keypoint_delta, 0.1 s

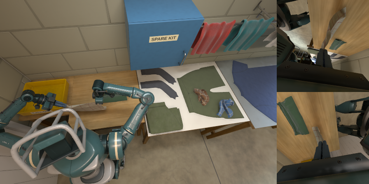R -256 830 377, -17 98 -5, 10 -4 -99, 2. L -512 835 350, 66 75 2, -9 5 99, 2. Base. Camera 1080, 2 87 49, 100 -2 0

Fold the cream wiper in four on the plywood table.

R503511482500501484499499494 L502512480502499488501498497 B500500500
